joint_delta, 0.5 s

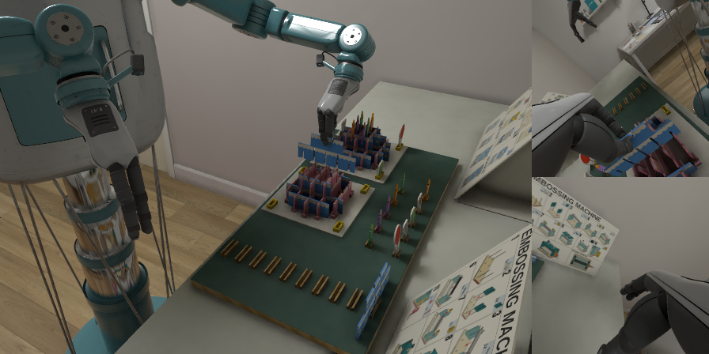R joints 93 12 -93 101 -127 87 -89, 473 19 330, 0 0 -100, 100 0 0, 96, tips 15 -12 123, 21 106 124, 4 106 125. L joints -33 50 40 92 100 -81 -81, 251 503 173, 4 -7 -100, -57 82 -9, 0, tips 15 -40 124, 16 -53 125, 6 -44 63. Torso joints 457. Base. Camera 1008 -53 710, -73 38 -56, 48 88 -3

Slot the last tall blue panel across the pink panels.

L513493479480495508479500t501494498i501506498m500500500
